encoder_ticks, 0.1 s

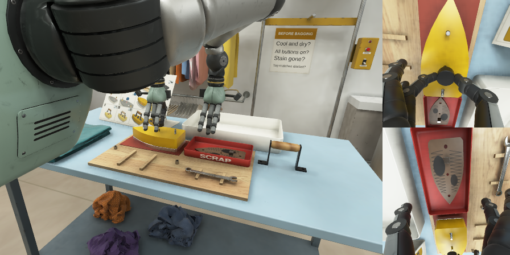R joints 110 28 -124 78 -71 22 -41, 623 -247 132, -1 0 -100, -100 2 1, 126, tips 0 -76 145, 23 101 130, 0 74 147, -23 102 129. L joints 103 -3 -117 60 -69 24 -25, 625 -22 114, 2 -4 -100, 100 -1 2, 26, tips 0 22 144, 23 -78 145, 0 -22 146, -23 -80 145. Torso joints 707. Base. Camera -168 -405 417, 89 28 -35, 31 -95 3
3304,2371,638,2937,1246,2303,1584,126,0,-76,145,23,101,130,0,74,147,-23,102,129,3219,2012,717,2733,1261,2327,1762,26,0,22,144,23,-78,145,0,-22,146,-23,-80,145,707,0,0,2048

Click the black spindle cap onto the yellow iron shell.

3308,2393,628,2933,1245,2304,1557,118,0,-67,145,23,102,129,0,65,147,-23,102,130,3218,2009,714,2734,1260,2323,1764,12,0,-7,130,23,-78,145,0,22,120,-23,-79,145,707,0,0,2048
